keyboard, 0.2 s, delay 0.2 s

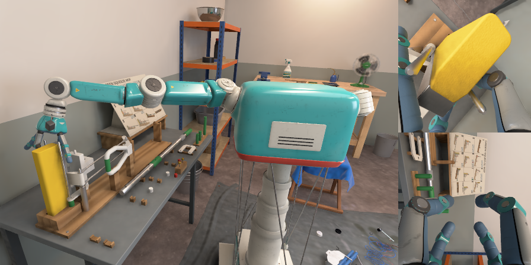R 283 375 1206, -99 2 12, 7 -70 71, 42, tips 0 -28 123, 28 0 123, 0 28 123, -28 0 123. L -464 356 643, -16 94 -32, -29 -35 -89, 12, tips 0 12 123, 87 0 116, 0 -13 123, -89 0 115. Base. Camera 584, 2 37 93, 100 -4 0

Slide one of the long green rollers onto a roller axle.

L> z4 thumb 0 3 1 middle 0 -4 0
